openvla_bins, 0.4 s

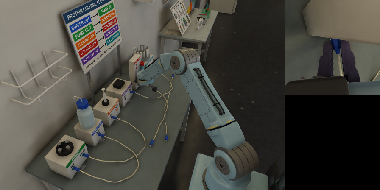R -18 -71 1290, -18 13 98, 30 -94 18, 12. Base. Camera 821, -2 -77 -64

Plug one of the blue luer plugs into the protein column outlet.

131 128 127 128 128 128 2 128 128 128
